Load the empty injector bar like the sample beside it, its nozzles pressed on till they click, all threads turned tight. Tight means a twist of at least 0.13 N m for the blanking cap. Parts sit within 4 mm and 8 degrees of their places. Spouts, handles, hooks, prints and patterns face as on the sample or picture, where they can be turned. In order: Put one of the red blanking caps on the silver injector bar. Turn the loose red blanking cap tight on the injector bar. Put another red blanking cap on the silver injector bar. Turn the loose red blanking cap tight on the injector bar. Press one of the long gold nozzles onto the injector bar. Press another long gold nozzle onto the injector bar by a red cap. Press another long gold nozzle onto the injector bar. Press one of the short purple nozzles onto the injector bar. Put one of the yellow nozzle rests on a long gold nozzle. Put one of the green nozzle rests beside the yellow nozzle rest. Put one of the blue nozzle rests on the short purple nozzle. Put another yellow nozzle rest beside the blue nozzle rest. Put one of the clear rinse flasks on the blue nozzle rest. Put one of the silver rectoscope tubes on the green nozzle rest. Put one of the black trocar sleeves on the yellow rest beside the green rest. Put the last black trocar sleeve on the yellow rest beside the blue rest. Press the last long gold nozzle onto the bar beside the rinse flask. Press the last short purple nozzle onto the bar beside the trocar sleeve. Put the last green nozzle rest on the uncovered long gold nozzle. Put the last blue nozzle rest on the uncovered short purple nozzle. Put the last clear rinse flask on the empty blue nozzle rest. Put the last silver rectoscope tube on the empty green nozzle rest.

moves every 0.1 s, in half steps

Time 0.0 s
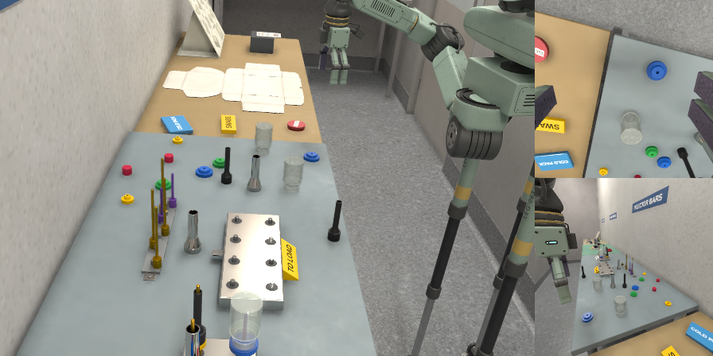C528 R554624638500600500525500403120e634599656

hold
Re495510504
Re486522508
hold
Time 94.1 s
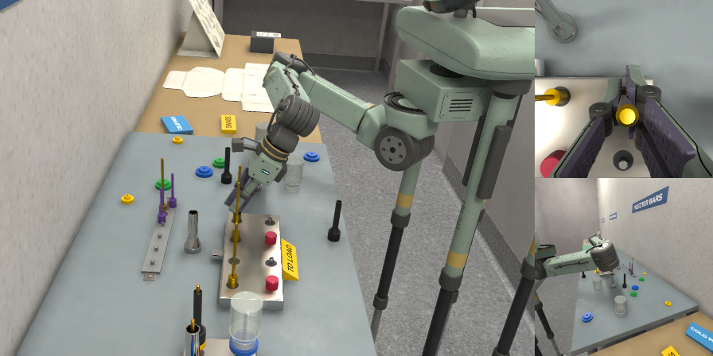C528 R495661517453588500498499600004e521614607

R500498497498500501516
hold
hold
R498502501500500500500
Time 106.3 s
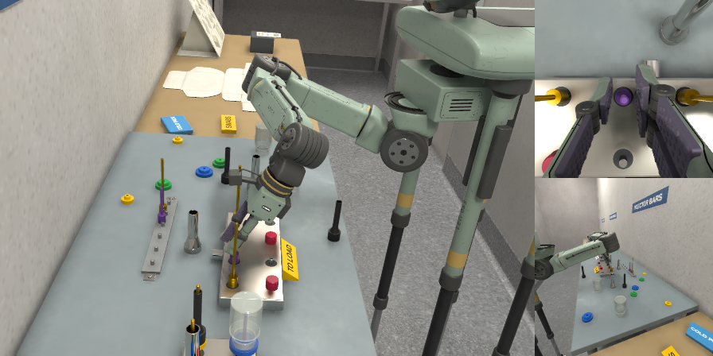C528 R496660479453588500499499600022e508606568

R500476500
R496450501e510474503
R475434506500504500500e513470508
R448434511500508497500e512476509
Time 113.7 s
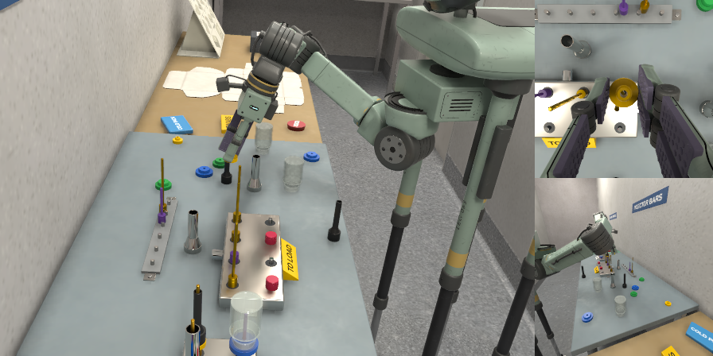C528 R492629518465594499499500600027e526597604

R526504491
R518502494e503492498
R509504496e504492499
R502506499
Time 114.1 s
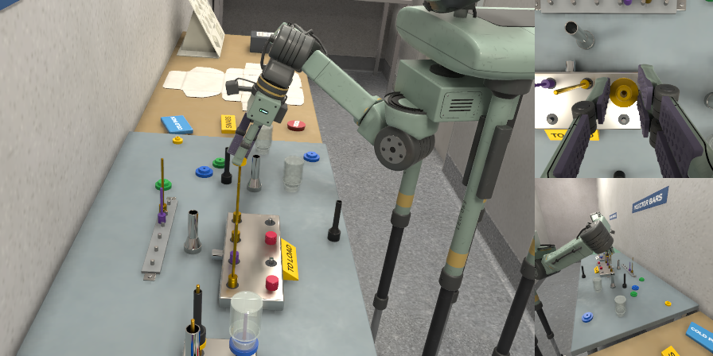C528 R496630516465594499499500600026e526596604

R500510500
R500512500
R500508500
hold
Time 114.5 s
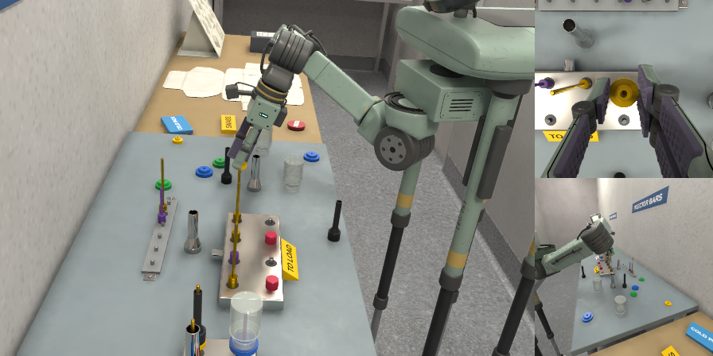C528 R496632516465594499499500600026e526597604

hold
R500526500
R501554502
R500578500e491532512
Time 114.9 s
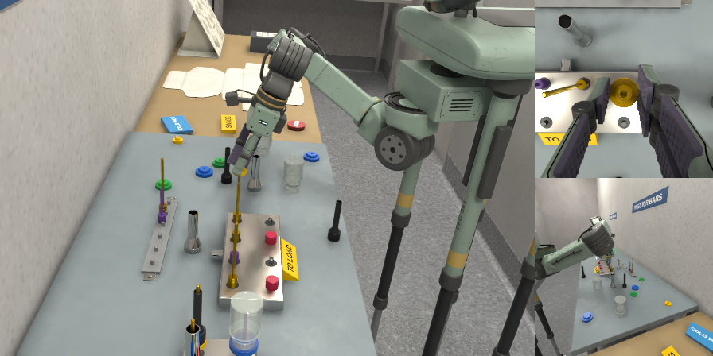C528 R496637517465594500499500600026e525599605

R500590500e491534512
R500590500500498500500e491536512
R500576500e492530506
R501556502
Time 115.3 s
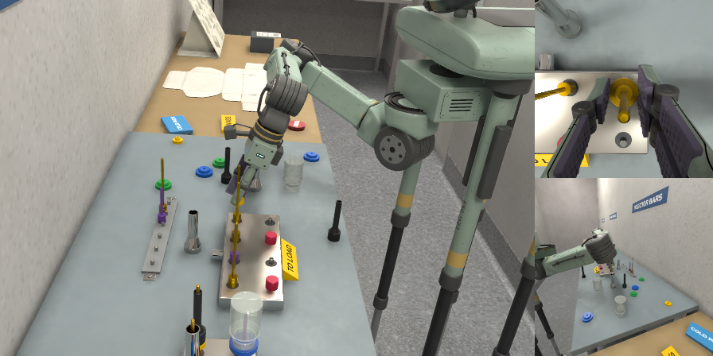C528 R496656517465594499498500600026e523606607

R501538502
R500520500
hold
hold
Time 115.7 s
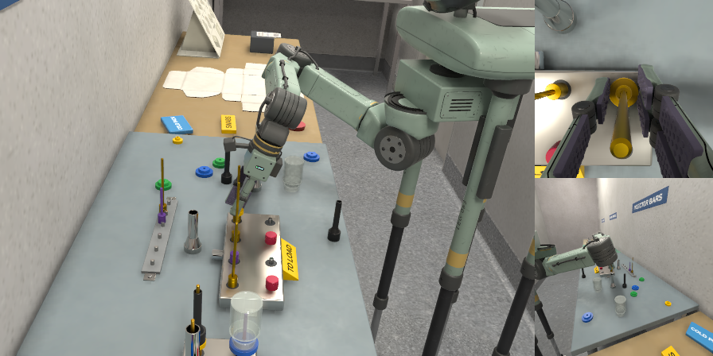C528 R496661517465594499498500600026e523609607

R500500500500500500512
hold
hold
hold
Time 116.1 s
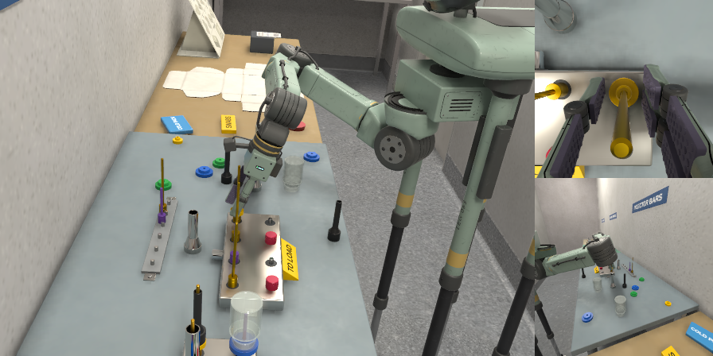C528 R496661517465594499498500600039e523609607

hold
hold
R504476499
R507450500500502500500
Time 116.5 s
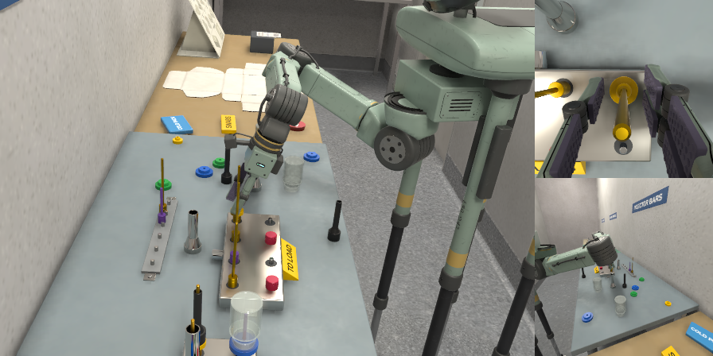C528 R496658517465594499498500600039e523608607

R506424501500510500500
R497408502500518500514e511448482
R480404507502526499500e513440478
R461406514502534499500e514442475
